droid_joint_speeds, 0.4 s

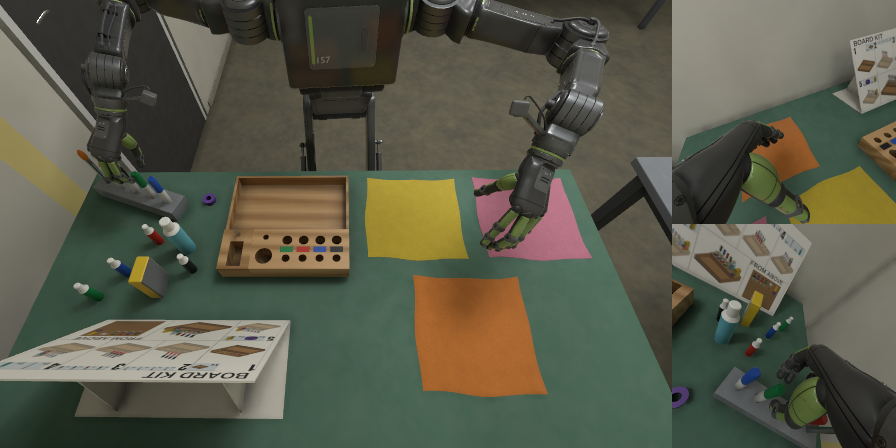R joints 83 116 -88 123 68 -53 37, 312 -521 144, -1 0 -100, 93 -37 0, 32, tips 15 24 124, 23 70 125, 6 71 125, -10 40 66, -21 39 60. L joints 76 68 -69 101 -88 54 -147, 522 256 204, -5 -46 -89, -99 11 0, 96, tips 15 12 123, 21 -106 124, 4 -106 125, -13 -107 122, -28 -104 102. Torso joints 396. Base. Camera 858 -33 760, -51 0 -86, 4 100 -2

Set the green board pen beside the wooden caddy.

[-0.05, -0.03, -0.17, -0.03, -0.16, 0.18, 0.10, 0.68, -0.002, -0.015, 0.006, 0.002, 0.009, 0.003, 0.000, 0.004, 0.002, 0.000, -0.001, 0.001, -0.002, 0.001, 0.001, 0.00, 0.00, 0.00, 0.00, 0.00, 0.00, 0.00, 0.00, 0.000, 0.000, 0.000, 0.000, 0.000, 0.000, 0.000, 0.000, 0.000, 0.000, 0.000, 0.000, 0.000, 0.000, 0.000, 0.000, 0.000, 0.000, 0.000]
